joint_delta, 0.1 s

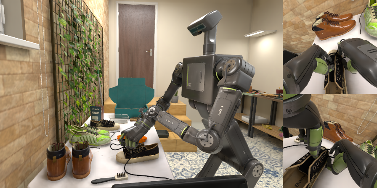R joints 11 34 -48 106 -6 -35 69, 455 -75 45, 27 42 -87, 94 6 32, 5, tips 17 32 107, 18 62 108, 7 43 74, -10 40 66, -21 39 59. L joints 25 8 -58 101 -7 -86 77, 436 -30 63, 4 -20 -98, -97 -25 1, 4, tips 15 -33 124, 16 -60 125, 7 -44 73, -10 -40 64, -22 -39 59. Torso joints 452. Base. Camera 643 811 467, -29 -95 -13, -96 29 2

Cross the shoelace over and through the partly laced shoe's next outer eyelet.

R500500500500500500500499t501500500i500500500m500500500r500500500l499500500 L500499500495499504501499t500499500i500500500m500500501r500500502l500500500 B500500500
